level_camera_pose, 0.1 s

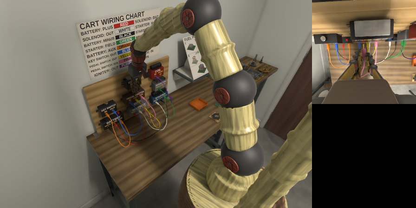R -113 631 874, -12 98 16, 78 -1 63, 11. Camera 1833, 1 65 76, 100 -1 0
R472658468488598516578499563011

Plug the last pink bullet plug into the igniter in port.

R471658469488598516578499563000
